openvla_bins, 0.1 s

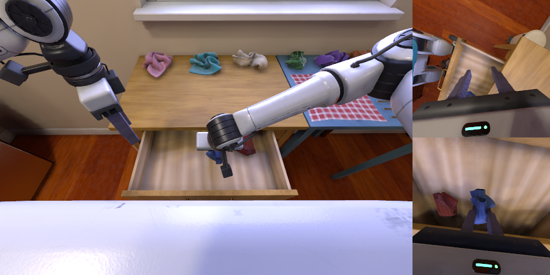R 37 42 554, 0 21 98, -100 0 0, 27. L -214 -19 397, 1 56 83, -56 -69 47, 61. Base. Head 0 58. Camera 1272, 0 -53 -85

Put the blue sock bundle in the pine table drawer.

128 128 137 128 128 128 53 128 128 128 128 128 128 121 128 128 128 128 128
